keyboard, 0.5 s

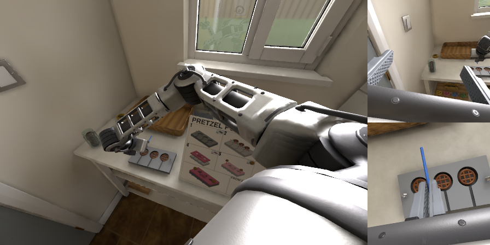R -185 463 354, 15 84 53, 96 0 -27, 4. L -518 151 -91, 6 7 100, 93 35 -8, 110. Base. Head -36 42. Camera 575, 0 67 74, 100 0 0

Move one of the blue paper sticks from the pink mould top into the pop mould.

R> d55 f37 s67 i1 z2
